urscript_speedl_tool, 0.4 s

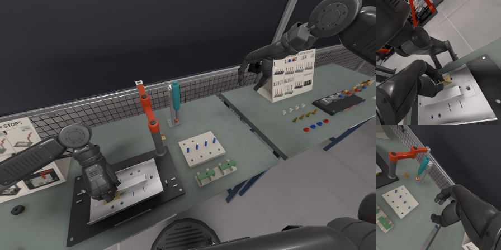R 209 244 416, -1 100 0, -69 0 72, 34, tips 15 23 125, 24 71 126, 6 72 126, -10 40 66, -21 39 59. L -270 496 147, 0 100 1, -53 -1 85, 0, tips 15 -39 124, 24 -51 125, 6 -53 125, -11 -43 56, -22 -42 51. Base. Head -9 47. Camera 615, 0 73 68, 100 0 0

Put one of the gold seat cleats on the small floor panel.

speedl(in_tool([-0.001, -0.001, 0.000, 0.00, 0.00, 0.00]), a=5) # right
rq_move(166) # right
set_thumb([0.000, 0.000, 0.000]) # right
set_index([0.000, 0.000, 0.000]) # right
set_middle([0.000, 0.000, 0.000]) # right
set_ring([0.000, 0.000, 0.000]) # right
set_little([0.000, 0.000, 0.000]) # right
speedl(in_tool([0.000, -0.018, 0.051, 0.00, 0.00, 0.08]), a=5) # left
rq_move(255) # left
set_thumb([0.000, 0.000, 0.000]) # left
set_index([0.000, 0.000, 0.000]) # left
set_middle([0.000, 0.000, 0.000]) # left
set_ring([0.000, 0.000, 0.000]) # left
set_little([0.000, 0.000, 0.000]) # left
set_base([0.000, 0.000, 0.000])
set_head([0.00, 0.00])
